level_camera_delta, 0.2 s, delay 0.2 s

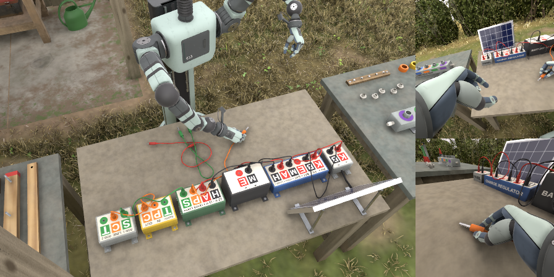R 162 1228 909, 49 70 52, 74 -2 -67, 4, tips 14 27 105, 14 50 105, 5 37 60, -9 34 54. L 376 984 1197, -42 84 -35, -65 0 76, 14, tips 13 -21 104, 13 -58 105, 5 -37 62, -8 -34 56. Base. Camera 1238, 0 81 58, 100 0 0

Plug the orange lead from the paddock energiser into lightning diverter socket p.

R500491500500500500496t499508498i501492497m500500496r500500497 L500500500500500500501t500500500i500500500m500500500r500500500 B500500500
